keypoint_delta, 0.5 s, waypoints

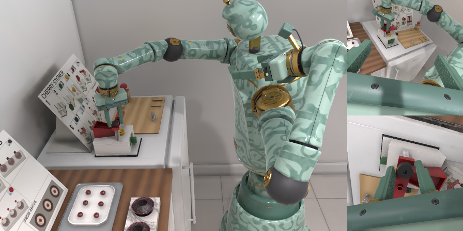R -264 677 1074, 0 100 0, -92 0 -39, 35. L 175 376 830, -69 33 65, 68 -1 73, 110. Base. Camera 831, -4 53 85, 100 7 0

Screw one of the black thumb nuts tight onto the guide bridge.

R500499499469501485531501515 B500500500
